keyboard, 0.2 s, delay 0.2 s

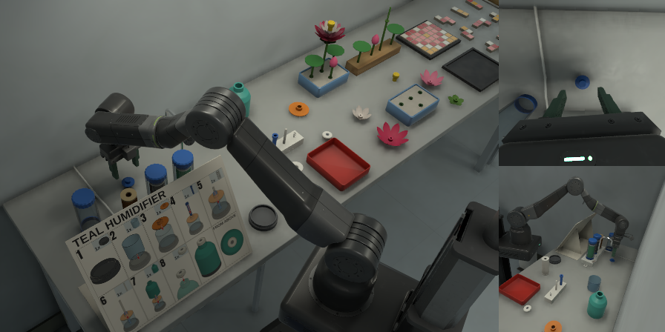R -286 1175 1000, 0 100 0, 70 0 72, 60. Base. Camera 1251, 4 75 66, 100 -6 0

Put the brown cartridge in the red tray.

> d4 r40 s16 q2
